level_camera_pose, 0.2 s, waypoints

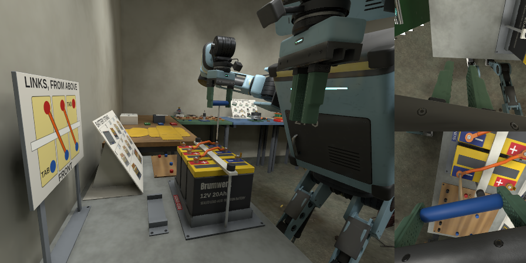R 87 27 718, 0 100 0, -72 0 -70, 99. L 169 20 292, 1 100 1, -11 -1 99, 20. Base. Camera 352, 1 19 98, 100 -5 0
R522507430500600500428500430099 L542505323501600501489499599020 B500500500

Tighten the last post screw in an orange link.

R522507430500600500471500404089
